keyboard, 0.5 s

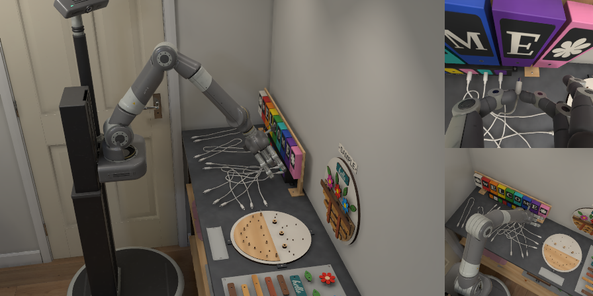R 218 1165 1863, 57 82 -3, 11 -11 -99, 4, tips 0 -16 159, 30 95 176, 0 11 161, -30 95 176. Base. Camera 2144, 0 50 86, 100 1 0

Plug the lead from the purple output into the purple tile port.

> d14 w4 q2 x4 thumb 0 -10 8 index 0 -5 3 middle 0 15 14 ring 0 -5 3
